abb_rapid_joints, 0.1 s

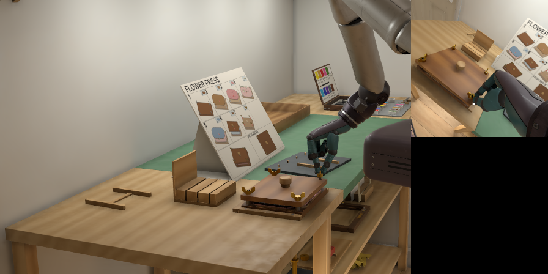R joints 13 59 -33 103 -89 -68 47, 473 -156 62, -3 20 -98, 85 52 8, 0, tips 16 38 125, 17 51 126, 6 45 63, -10 43 56, -22 42 51. Torso joints 794. Base. Camera -477 1111 505, 72 -66 -22, -68 -73 -4
MoveAbsJ [13.3,59.1,-32.8,102.6,-88.7,-67.5,47.4], vmax, fine, tool0;
g_MoveTo 0.0;
Set_thumb [15.7,38.1,124.8];
Set_index [17.1,51.0,125.5];
Set_middle [6.4,44.8,62.8];
Set_ring [-10.3,42.5,56.3];
Set_little [-21.8,41.7,51.3];
Set_torso [794.5];
Set_base [0.0,0.0,0.0];

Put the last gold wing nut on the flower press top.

MoveAbsJ [11.9,57.0,-32.4,107.6,-82.8,-63.9,38.2], vmax, fine, tool0;
g_MoveTo 0.3;
Set_thumb [18.1,48.9,121.5];
Set_index [18.0,43.7,123.3];
Set_middle [6.4,44.8,62.7];
Set_ring [-10.6,42.1,55.7];
Set_little [-21.2,40.9,51.4];
Set_base [0.0,-0.1,0.0];
